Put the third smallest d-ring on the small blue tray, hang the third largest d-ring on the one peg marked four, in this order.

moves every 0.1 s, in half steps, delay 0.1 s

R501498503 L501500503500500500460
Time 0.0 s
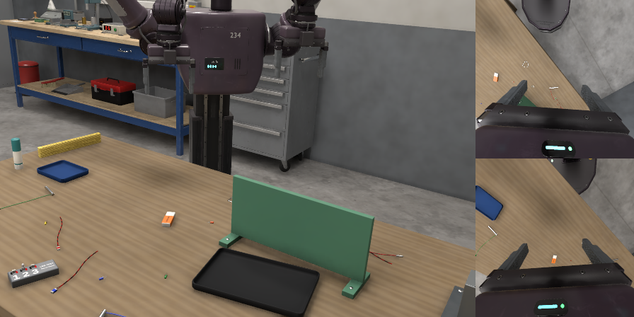C522 R456584578500600500598500520110e395502622 L544568571500600500598500521110e570496644

L501506496497502501460
L501514485491506501460
L501528471484510503500
L502542456477514505460e546536481
L503552446473518506460e559552473
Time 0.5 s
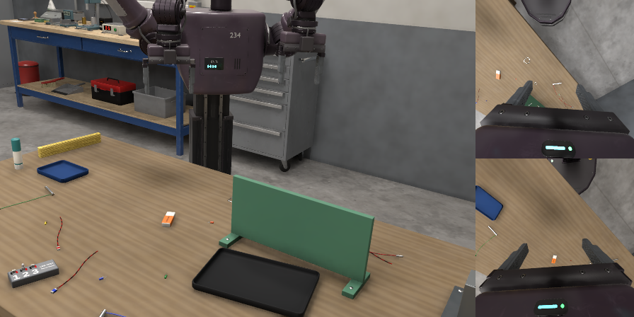C522 R456584578500600500598500520110e395502622 L544573566498600492599503515082e574498643

L502554442471518505466e557558474
L501556439470518507500e552560477
L500556441470520507500e549562480
L501554439468520506500
L503554440468520506500
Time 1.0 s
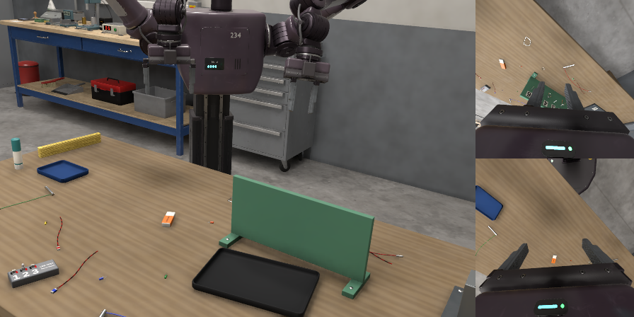C522 R456584578500600500598500520110e395502622 L544589549488594468599511495040e588513637

L502556442468520506500
L501556439470520507500
L501556439471520505500
L501556439469520505500e513550481
L501554439468520506500e511556480
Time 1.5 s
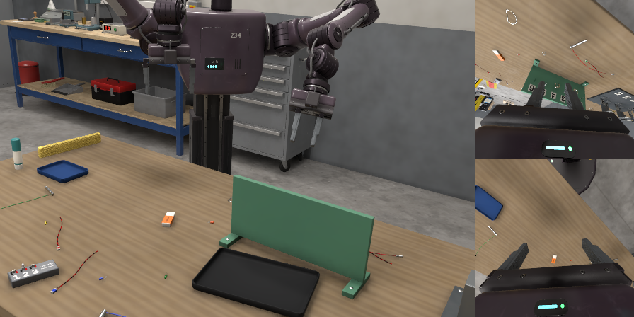C522 R456584578500600500598500520110e395502622 L544604532475581447596512474040e596527634

L500554441468520506500e513574479
L500556441468520506500
L501556439468520506500
L500556437468520506500
L496554436470520507500
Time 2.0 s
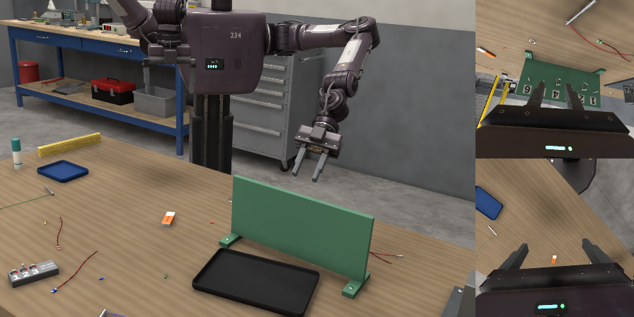C522 R456584578500600500598500520110e395502623 L544620514460562432588507454040e598544628

L486548432473516506500
L475538429478512503500
L469524439487508502500
L472510457
L482500479
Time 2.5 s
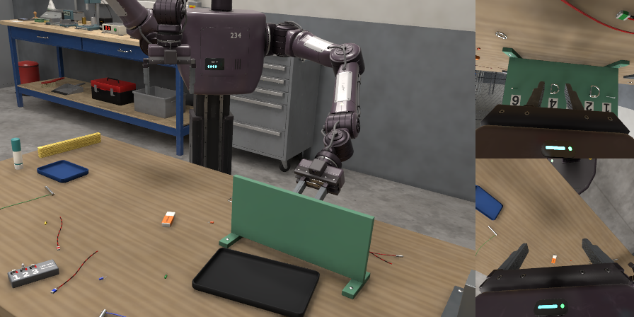C522 R456584578500600500598500520110e394502623 L540631496449547428582502443040e586564617

L491496495
hold
hold
hold
R499500502
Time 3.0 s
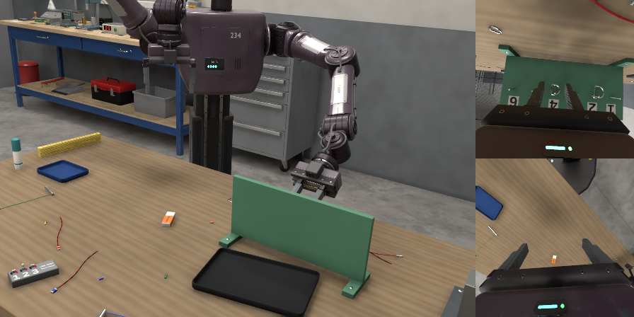C522 R456584578500600500598500520110e394502623 L538631494449547428582501443040e582566615

hold
hold
L501496504
L501496504
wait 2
L495496490498500499500
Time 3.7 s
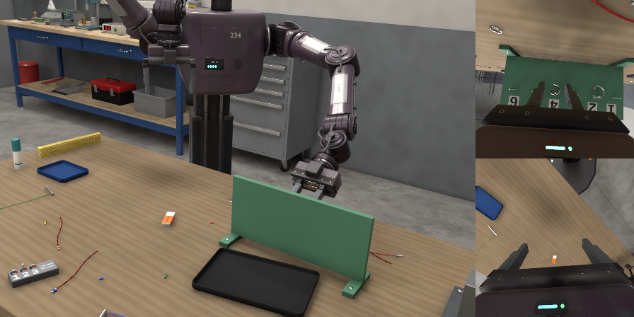C522 R456584578500600500598500520110e394503623 L538631495449547428582501443040e582565615

L487494477497500497500
L482496473497502495500
L485494476497500497500
L492494487
L498496499498500499500
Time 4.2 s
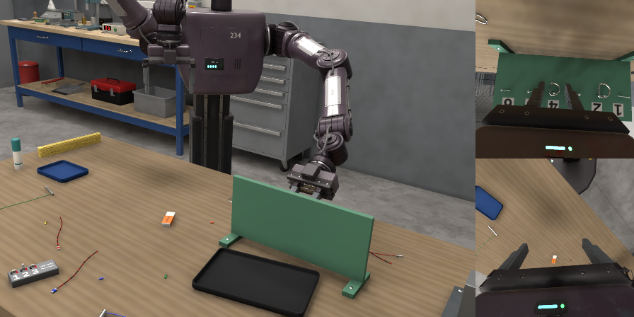C522 R456584578500600500598500520110e394502623 L535630489450547427582498443040e575568612

hold
hold
hold
hold
L501498503500500500475
hold
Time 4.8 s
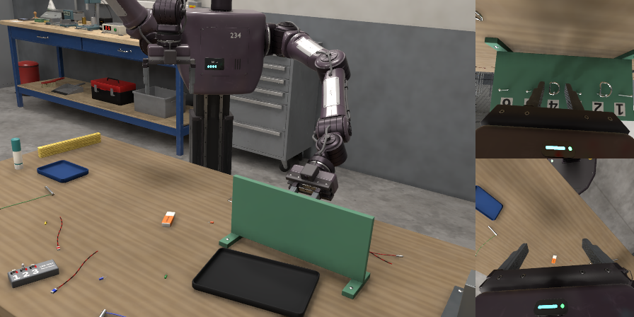C522 R456584578500600500598500520110e394503623 L535630488450547427582498443040e574568611

hold
hold
hold
hold
hold
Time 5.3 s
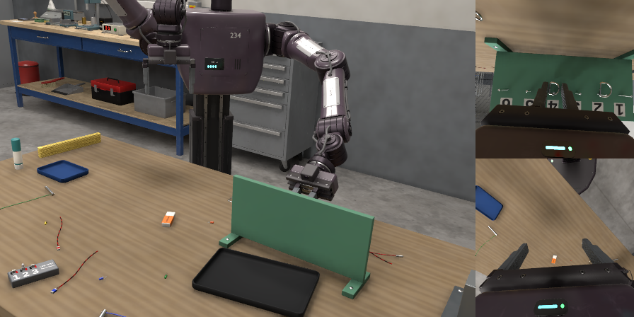C522 R456584578500600500598500520110e394502623 L535630488450547427582498443022e574568611

hold
L503494509500500500493
L512490521501498498504e519482506
L522490537503498499500e537470516
L528494556504498499500
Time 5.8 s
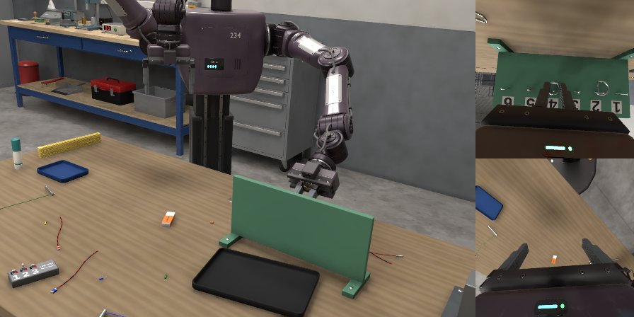C522 R456585578500600500598500520110e394503623 L536629490451547427582497444021e577566612

L518500561511494497500
L495506555523488493500
L476510549530486491500
L470510547533484490500
L470508547533482490500e473458485
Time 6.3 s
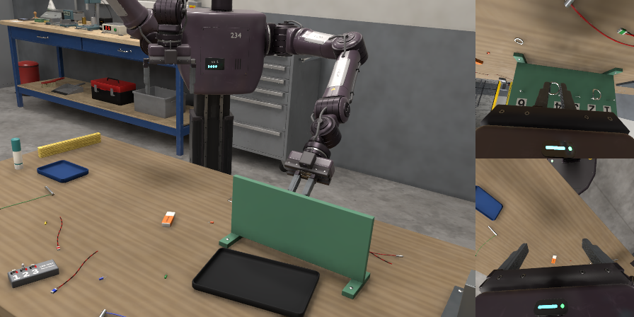C522 R456584578500600500598500520110e394502623 L537631505461562432587503452021e587555617

L472508548533482490500
L472508548535484490500
L472508546535484490500
L472510546533482490500
L472508548533482490500
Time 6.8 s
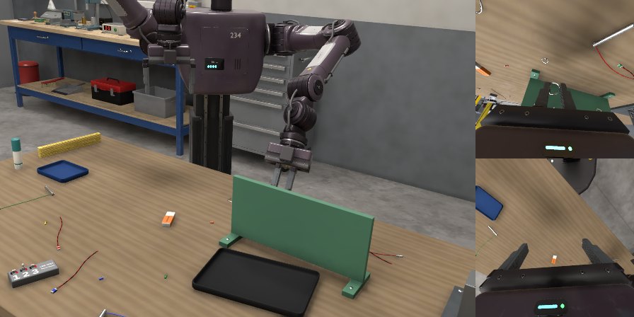C522 R456584578500600500598500520110e394502623 L529633517477584451595507468021e579546614

L470508547533484490500
L472508548533484490500
L472508548532482492500e430498477
L472508548532482492500e423498479
L474508546532484492500e420510480
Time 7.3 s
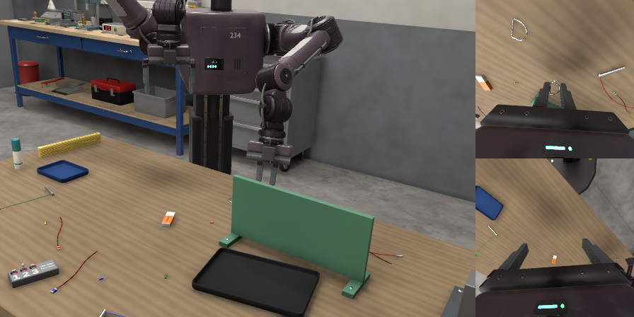C522 R456584578500600500598500520110e394502623 L521636529492597476599505487021e564543608

L475508544530484491500
L479506537526486492500
L486504529519490494500
L492502518511496497500
L499500510
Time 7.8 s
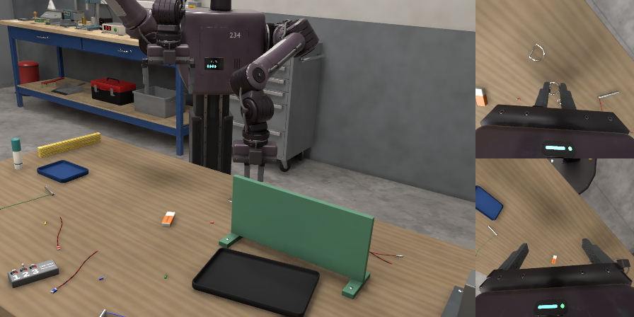C522 R455585578500600500598500520110e394502622 L515638539500600499600500500021e547546605

L503498505500500500500
hold
hold
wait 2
L503498505
L504498506
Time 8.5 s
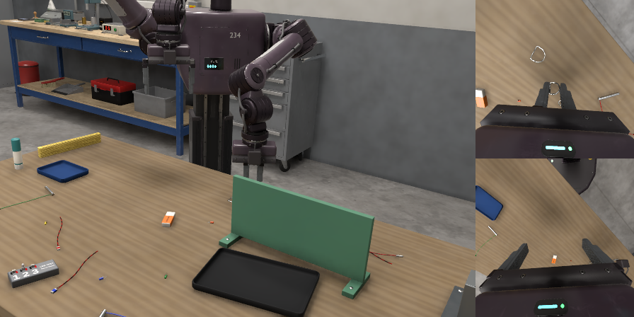C522 R456584578500600500598500520110e394502622 L515638539500600500600500499021e545547605

hold
hold
hold
B500500498
B500500492
B500500482
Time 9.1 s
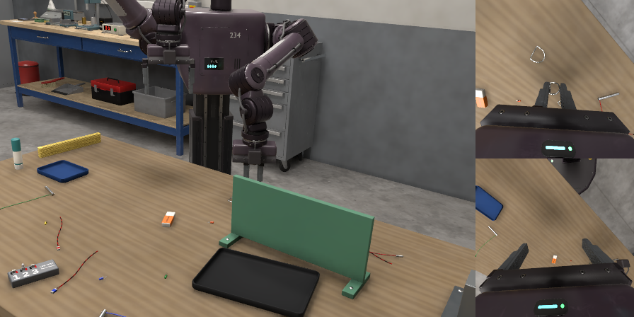C522 R455584578500600500598500520110e394502623 L514638539500600500600500499021e546546605

B500500473
B500500464
B500500456
B500500449
B500500442
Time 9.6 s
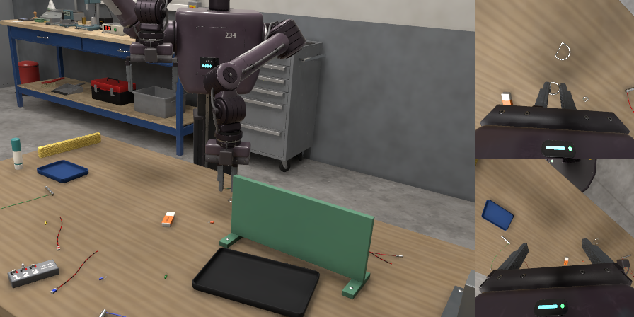C522 R441584583500600500600500507110e388502633 L495638536500600500599500486021e536546598

B500500435
B500500430
B500500426
B500500423
B500500421
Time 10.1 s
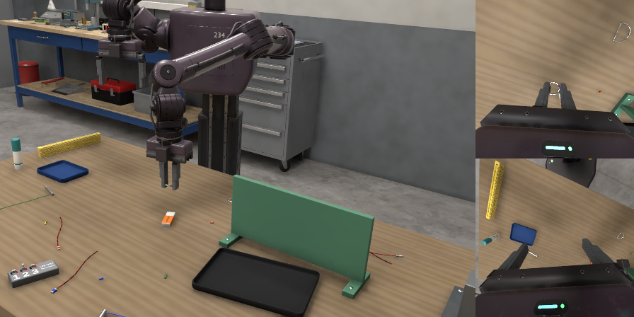C522 R416584597500600500598500481110e378502659 L456638539500600500592500461021e513546588

B500500420
B500500420
B500500420
B500500422
B500500427
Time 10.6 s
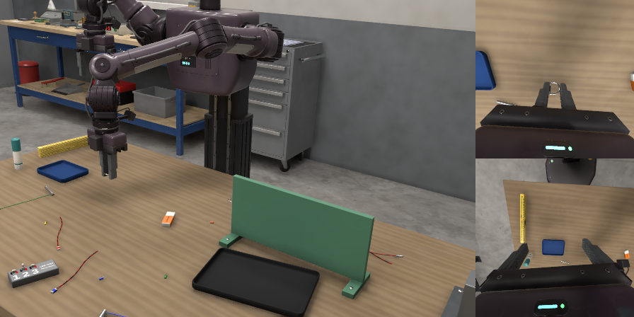C522 R393584623500600500588500452110e375502693 L413638554500600500576500435021e482546585

B500500431
B500500435
B500500442
B500500449
B500500457
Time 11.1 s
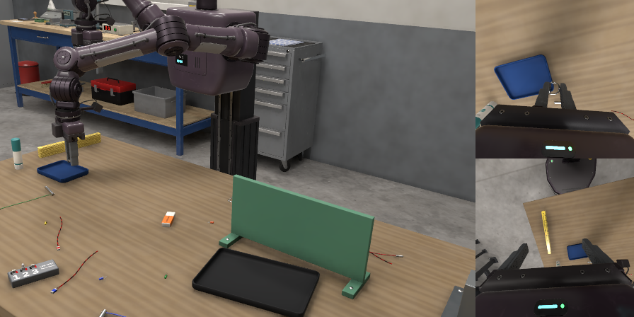C522 R381584647500600500573500432110e381502721 L384638576500600500557500418021e457546589

B500500464
B500500473
B500500482
B500500492
hold
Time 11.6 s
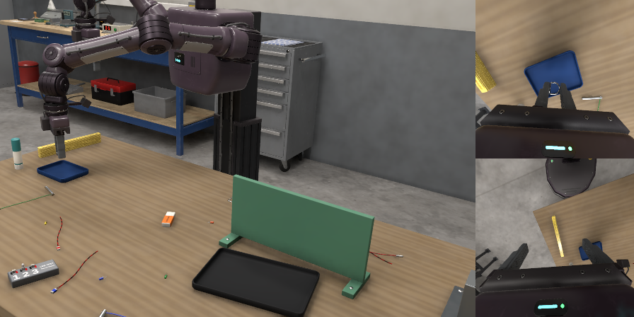C522 R377584659500600500566500425110e386502733 L372638588500600500548500412021e445546593

hold
L506514502
L506530502
L506542502
L506546500
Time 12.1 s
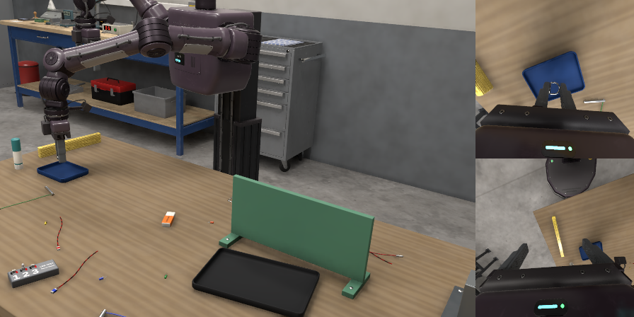C522 R377584658500600500566500425110e387502734 L373643588500600500548500412021e445548593

L506540500
L504526499
L504512499
hold
hold
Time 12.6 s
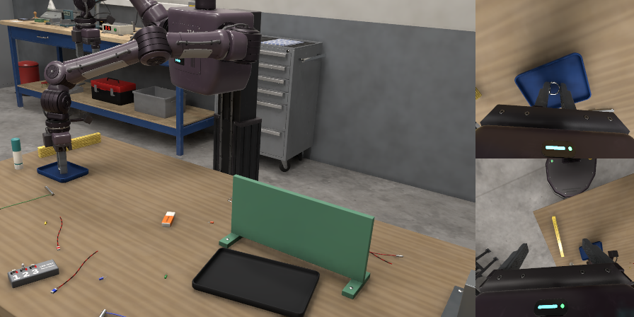C522 R377584658500600500566500425110e387502734 L373651588500600500548500412021e444554594

L506498502500500500523
hold
hold
hold
hold
hold
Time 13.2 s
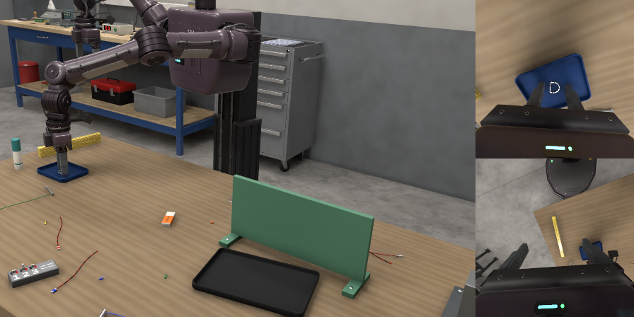C522 R377584658500600500566500425110e387502734 L373651588500600500548500412044e444554594

L504496499
L504480499
L506460500501500503500
L511434497
L525420494499498502500e526444473
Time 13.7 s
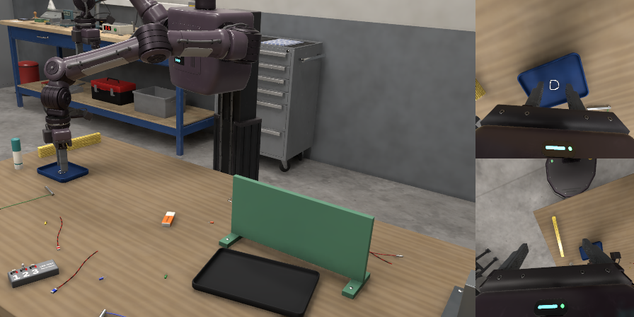C522 R377585659500600500566500425110e387502734 L373646588500600500548500412044e445551592

L555436480494496504500e555444442
L584462469491496508500e581456419
L597482460490496511500e594472417
L600492459490494511500e597480429
L600496463491494510500e597486441
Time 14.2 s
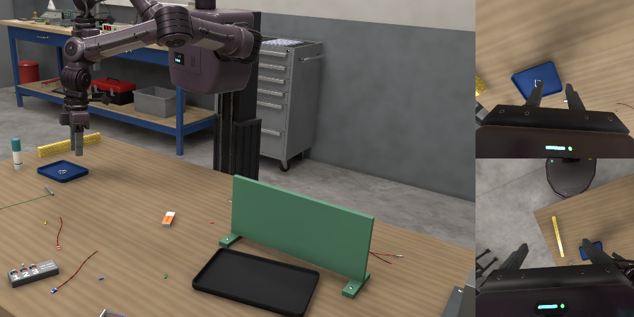C522 R377584658500600500566500425110e387502734 L389633581493600494551498414044e463538574

L600496463491496510500e598492450
L598496463491496510500e602496458
L599496461491494510500e604500467
L602498460491494510500
L599496461490494511500e621524479
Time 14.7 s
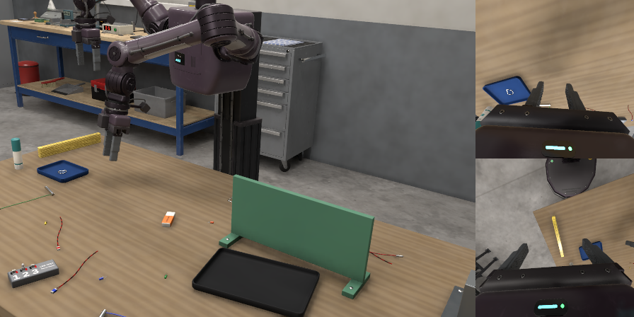C522 R378584658500600500566500425110e387502734 L416632570484597484556496417044e493536561

L599496461488494511500e624534488
L600496459489494509500
L600496459489494509500
L597496462491494510500
L597496462491494510500
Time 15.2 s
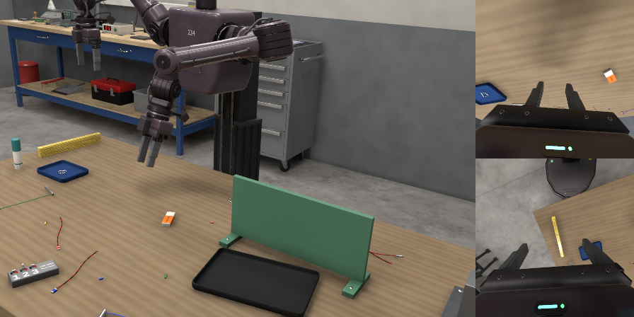C522 R378584658500600500566500425110e387502734 L443631558475593473561493421044e529544559

L597496460488494511500
L600496459488494511500
L598496458488494511500
L597498456491494510500
L595500453491494510500
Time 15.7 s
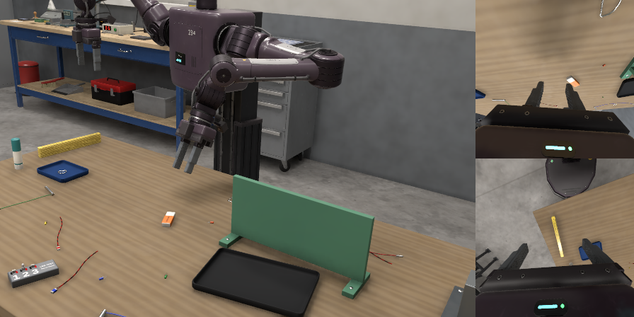C522 R378584658500600500566500425110e386502733 L470630547467586462566492425044e566565583

L593498453488494511500
L594498451488494511500e535536612
L592500450488494511500e519530595
L590500450488494511500
L590500450488494511500e511490556
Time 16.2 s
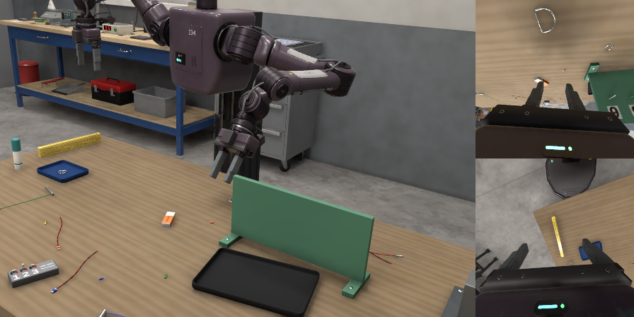C522 R378584658500600500566500425110e386502733 L496630533461579452570492429044e580577615

L591500448488494511500e510480541
L593500448488494511500e508476528
L593500448488494511500e506478519
L591498448488494511500e506472506
L591498448490494511500
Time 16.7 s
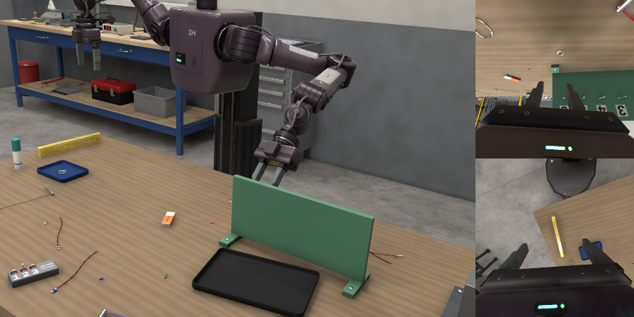C522 R378584658500600500566500425110e386502733 L521631518456569442575492434044e582573626

L591500448490494511500
L591500448488494511500
L590500450489494509500
L590498450489494509500
L589498447488494511500
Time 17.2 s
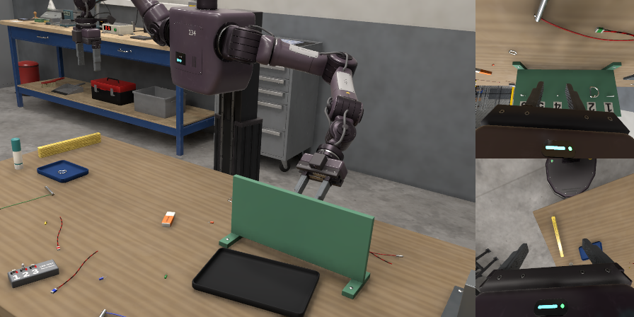C522 R378584658500600500566500425110e386502733 L546631503453558434579494438044e582572623

L582500443490494511500
L560502433491494510500
L532504428492494506500e476524431
L504502442e478518444
L487500464e485510463
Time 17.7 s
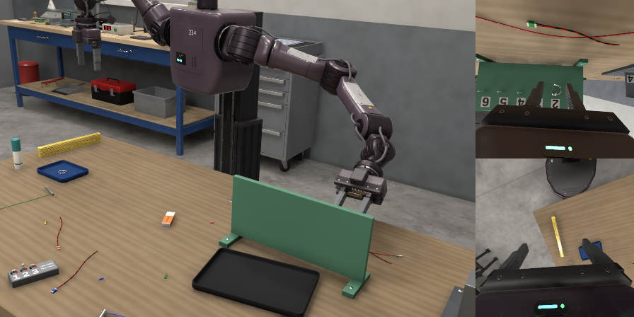C522 R378584658500600500566500425110e386502733 L564632485451547427582496443044e578576608

L488498486
hold
hold
hold
hold
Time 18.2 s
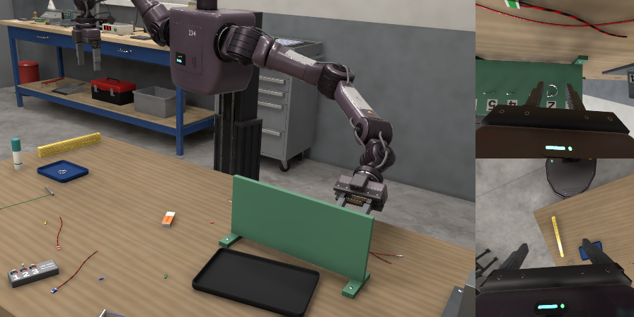C522 R378584658500600500566500425110e387503733 L562632480452547426582496443044e576577604

hold
L497498503
L492496504
hold
hold
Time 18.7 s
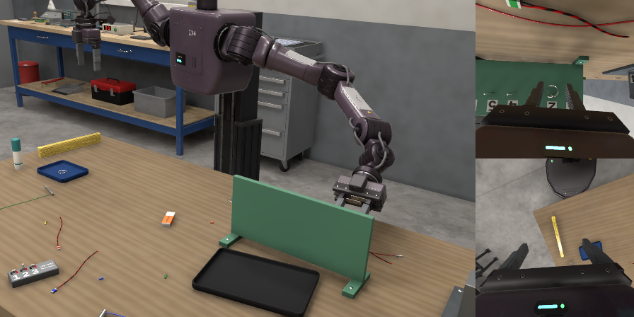C522 R378584658500600500566500425110e387503733 L561632480452547426582496443044e576577604

hold
L494496494
L487494483
L484492478
L484492478
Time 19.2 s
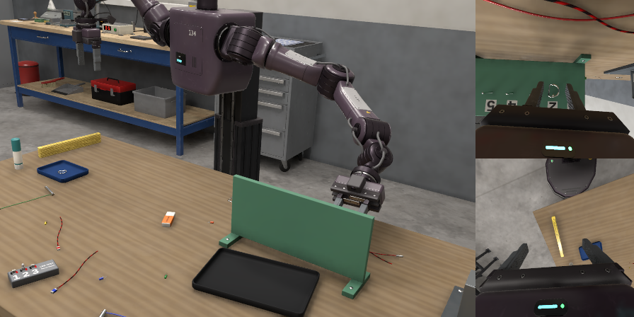C522 R378584658500600500566500425110e387503733 L560632478452547426582496443044e576577602

L483492480498502499500
L486492485
L492492493
hold
L501498503
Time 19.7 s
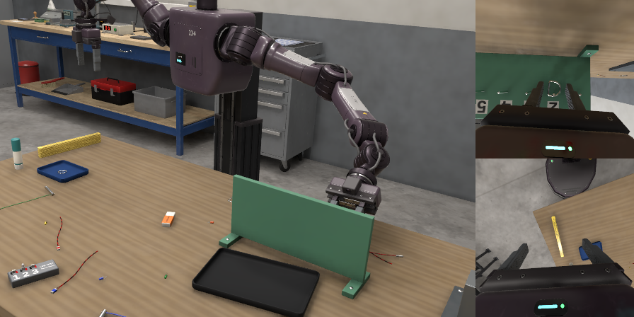C522 R378584658500600500566500425110e387503733 L556631473451547426582495443044e574576597

hold
L499498502500500500476
hold
hold
hold
hold
